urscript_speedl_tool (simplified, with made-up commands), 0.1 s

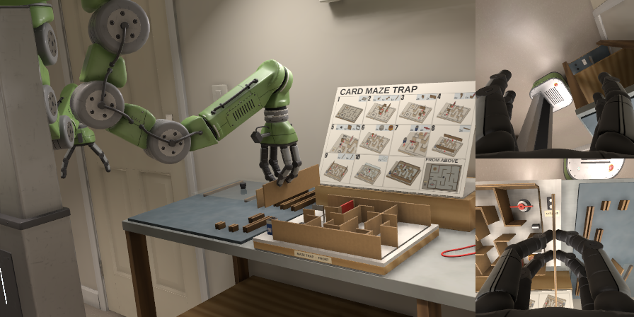R 79 310 1343, -1 100 1, -74 -1 68, 0, tips 18 -7 145, 18 6 146, -18 6 146, -18 -7 146. L -557 325 1834, 0 100 0, 97 0 23, 126, tips 18 74 147, 18 -74 147, -18 -74 147, -18 74 147. Base. Camera 462, -2 18 98, 99 10 0

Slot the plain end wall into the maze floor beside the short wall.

right: speedl(in_tool([0.041, -0.069, 0.104, 0.00, 0.00, 0.00]), a=5)
right: rq_move(255)
right: set_thumb([0.000, 0.000, 0.000])
right: set_index([0.000, 0.000, 0.000])
right: set_middle([0.000, 0.000, 0.000])
right: set_ring([0.000, 0.000, 0.000])
left: speedl(in_tool([0.000, 0.000, 0.000, 0.00, 0.00, 0.00]), a=5)
left: rq_move(0)
left: set_thumb([0.000, 0.000, 0.000])
left: set_index([0.000, 0.000, 0.000])
left: set_middle([0.000, 0.000, 0.000])
left: set_ring([0.000, 0.000, 0.000])
set_base([0.000, 0.000, 0.00])
